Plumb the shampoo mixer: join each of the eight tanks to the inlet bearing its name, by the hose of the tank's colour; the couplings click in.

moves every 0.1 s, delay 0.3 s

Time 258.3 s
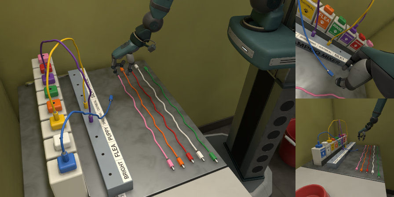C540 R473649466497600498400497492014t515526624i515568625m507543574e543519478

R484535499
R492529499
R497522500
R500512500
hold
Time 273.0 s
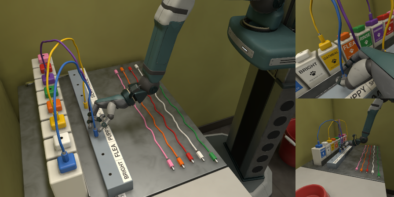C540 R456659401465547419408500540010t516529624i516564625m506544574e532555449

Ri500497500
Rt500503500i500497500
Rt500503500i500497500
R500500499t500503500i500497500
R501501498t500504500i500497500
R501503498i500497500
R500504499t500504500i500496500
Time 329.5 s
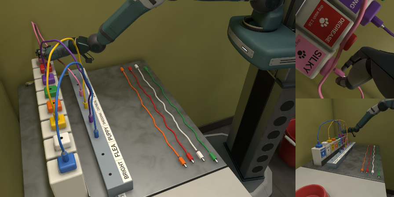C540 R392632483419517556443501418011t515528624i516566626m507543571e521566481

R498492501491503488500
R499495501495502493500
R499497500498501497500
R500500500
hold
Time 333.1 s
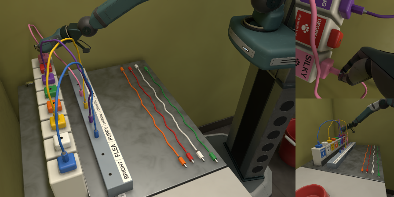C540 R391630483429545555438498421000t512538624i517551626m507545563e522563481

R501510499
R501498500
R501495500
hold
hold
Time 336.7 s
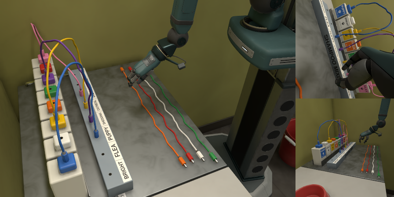C540 R490649449463591521428487432015t515526624i515568625m506544574e546518467

R527509451490505484500
R526510449492505484500
R525510449493505484500
R525510449494506484500
R525510449496506484500
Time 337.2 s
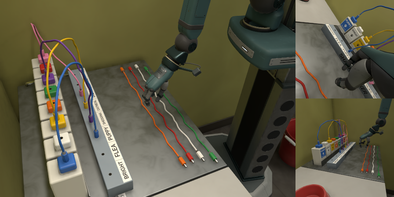C540 R507653425490599506420496440015t515526624i515568625m506544574e553516456

R525511449497507485500
R525513449498508485500
R525516451499508486500
R521522459499507489500
R516528469500506492500
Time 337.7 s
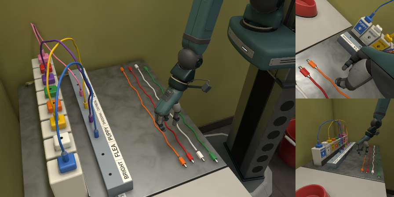C540 R520658400518598498415514449015t515526624i515568625m506544574e557520443

R509528483
R504524493
R501514499
hold
hold
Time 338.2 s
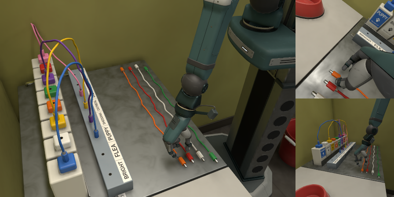C540 R529670384533594495414528457015t515526624i515568625m506544574e558532430

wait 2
R500506500
R500512500
R500515500
R500512500
R500507500500501500500
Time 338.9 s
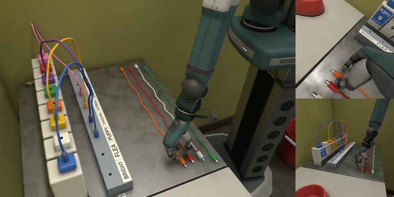C540 R529673384532594495414527457015t515526624i515568625m506544574e557535428

hold
hold
Ri500501501
Rt500504500i500497501
R501502500
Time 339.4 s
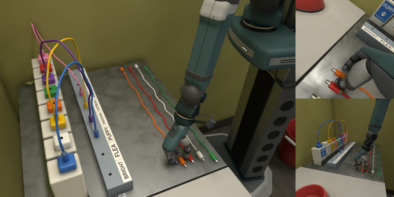C540 R528678384532594494414527457014t515526624i515566625m506544574e556539427

Rt500504500i500495500
Rt500504500i500495500
Ri501495500
Rt500503500i501496500
R501501501t500499500i500499500
Rt500503499i500497499m500500499
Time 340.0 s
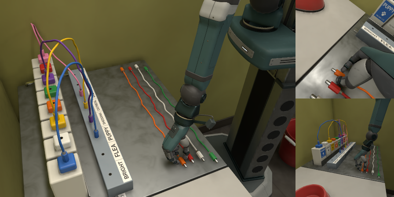C540 R528678384532594494414527457006t515531624i516560625m506544574e556539427

Rt500505498i500496498m500500497
Rt500506499i500496499
Rm500500497
R501501501497500503500m500500497
R503503502493501505500i501496499m500500497
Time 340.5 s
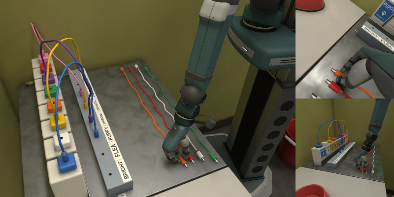C540 R529679384533594495414527457004t515532624i516558625m506544573e556540427

R504504503491501507500m500500497
R504505503491501507500
R504506503492500507500m500500497
R504507503492500506500
R504508503492500506500
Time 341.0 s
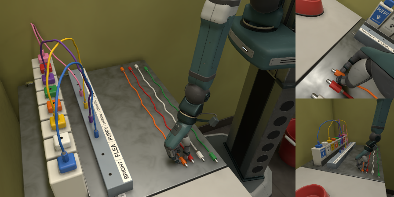C540 R529679384525596485412517456004t515531624i516557625m506544569e556540427

R504509503493500506500
R504508502496500503500
R503508501498500501500
R501503500
R501498500
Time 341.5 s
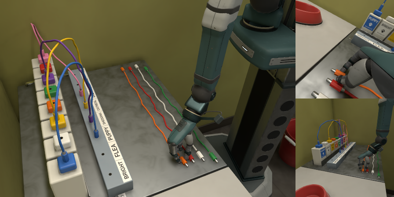C540 R530679385514595472411500455004t516532624i516558625m506544566e555543425

R501492500
R501488501
R500490501t501503499i500496499m500500501
hold
hold
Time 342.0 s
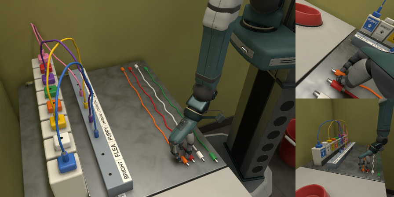C540 R531677385514595471411500455004t515532624i516558626m506544566e555542426

Rm500500501
R500498500t501506498i501495498
R499493500t501510497i502491497m500500499
R499486500t501512497i502489496m500500498
R496481501501497503500m500500497
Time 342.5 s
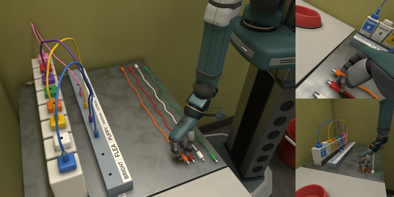C540 R531676385514595471411500455004t515532624i516558626m506544567e556540426

R493480503502494507500m500500497
R489483504503491510500
R487487505504490513500m500501498
R486491506504489514500
R485492506504489515500
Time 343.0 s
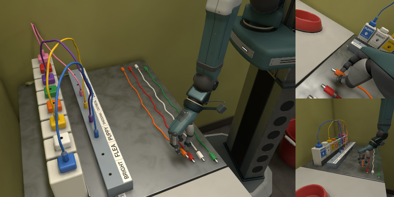C540 R528668386509596473413495451003t515533624i516558625m506544564e557534429

R485493506505489516500
R485494506506489516500
R485494507506490516500
R485494507506490516500
R485494506506490517500
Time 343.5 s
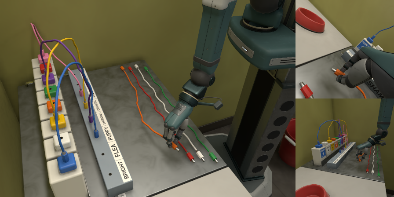C540 R520663389488597481428479434003t515533624i516558625m506545563e556532432

R485494506507491517500
R485494506507491517500
R485494507508492517500
R485495507508492517500
R486495506508493517500
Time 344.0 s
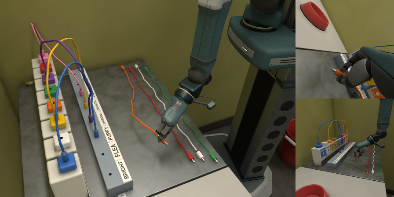C540 R511660392463592488449469420003t515533624i516558625m506545563e553533434

R486495506508493517500
R485495506509494517500
R485495507509494517500
R485495507509494517500
R485496506509495517500
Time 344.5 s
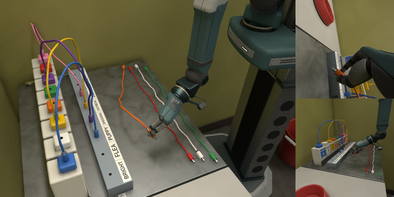C540 R503657395439579493470468410003t516533624i516558625m506545563e551535435

R483496504510495517500
R480497501510495517500
R476499496510496517500
R469500488510496517500
R464502481510496517500
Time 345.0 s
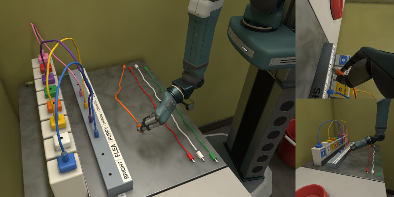C540 R494654398418558497488478403003t516533624i516558625m506545563e547539436

R460504476509496515500t500512496i502488496
R460507473508497513500t500515495i502485495
R465509474507498511500t500518493i503483493
R473511479505498508500t500520493i503480492
R484514487503499505500t501522491i504478490
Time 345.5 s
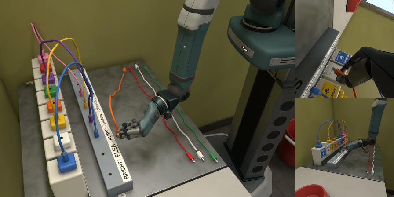C540 R476654390405532498499492400003t516533624i516558625m506545563e543548434

R493514493t501524490i504476488
R499510497i505476489
R501504499500500500500t500517494i503482493
Rt499510497i502489497
Ri502489496
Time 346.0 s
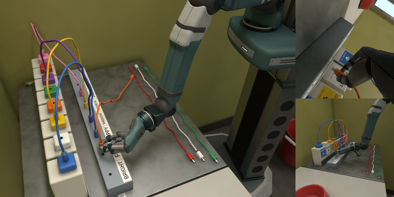C540 R466660382403522498502499400002t516534624i516557625m506545563e540561432

hold
hold
hold
hold
hold
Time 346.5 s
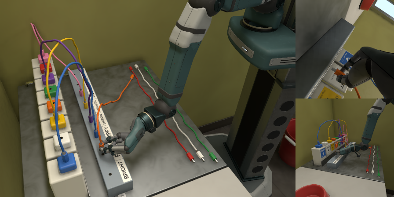C540 R466660382402522498502499400003t515533624i516558625m506545563e540562432

R500502499
R500505498
R500506499
R500505500
R500504500500500500500
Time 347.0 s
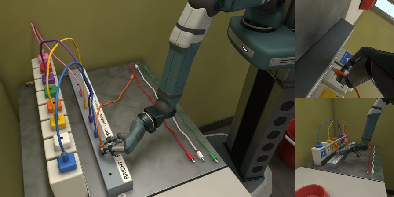C540 R466661382403522498502499400003t515533624i516558625m506545563e540563432

R500504500
hold
hold
hold
R501503500502499501500
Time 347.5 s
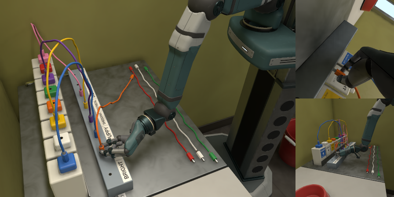C540 R466663381403522497502499400003t515533624i516558625m506545563e540565432

R501504500503499502500t501512496i502488496
R501506500t501515495i503485494
R500507500t502517494i503482493
R500508500t503519493i504480492
R500508500t503522491i504478490
R500509501t504524490i504475488
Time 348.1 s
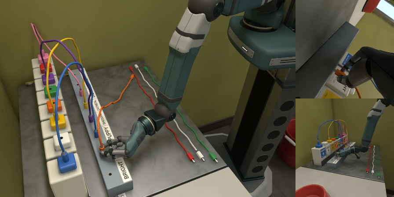C540 R466664381402520497503501400003t514534624i516558625m506545563e540566431

R501509501t506523491i501475488
R501508501
R500506501t509523491
R500501501
R500496501
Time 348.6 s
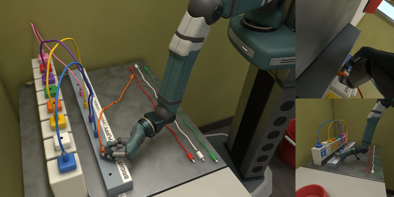C540 R466666381402520497503501400002t510535623i516558625m506545563e540568431

R500496501
hold
Rt506517494i502482493
Rt506514496i502486495
Rt506517494i503483493
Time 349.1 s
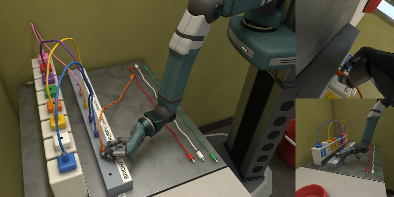C540 R466665381402521497503501400002t513534623i517558625m506545563e540567431

Rt506520493i503481492
Rt505518494i502483494
Rt505515495i502486495
Rt505518494i503484494
Rt503510497i502491497
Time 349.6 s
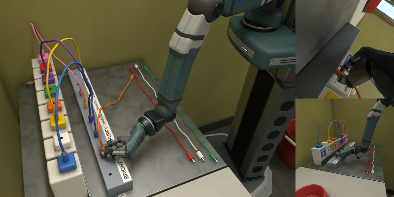C540 R466665381402521497503502400003t515534624i516558625m506545563e540567431

Rt500501500i500499500
Rt500498500i499502500
Rt500496500i499504500
Ri499504499
Rt500497500
Rt500499500i499504500m500500502
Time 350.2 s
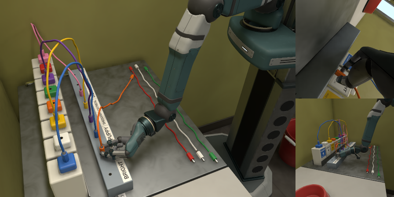C540 R466664381402520497503501400006t514531624i516559626m506545563e540567431

Rm500498506
R500498500500500497500m500499505
R499494500499501492500m500499507
R497489501499502489500
R497487501499503487500m500500505
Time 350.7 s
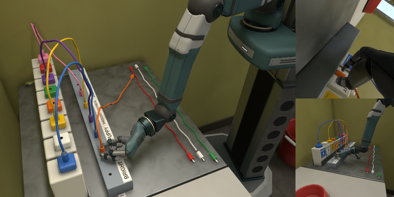C540 R466664381402521497503501400011t514528624i515565625m507544566e540567431

R497488501499503486500t501500500m500500502
R497489501500504486500m500500502
R497490500500503489500m500500502
hold
hold
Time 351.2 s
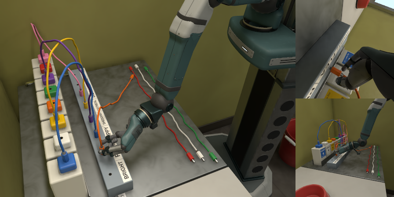C540 R466660382409540501499500400011t515528624i515565625m507543572e541556433

hold
hold
R499500502t500504500i501495500
R498501502499501500500
Rt500504500i501494500
Rt500504500i501494500
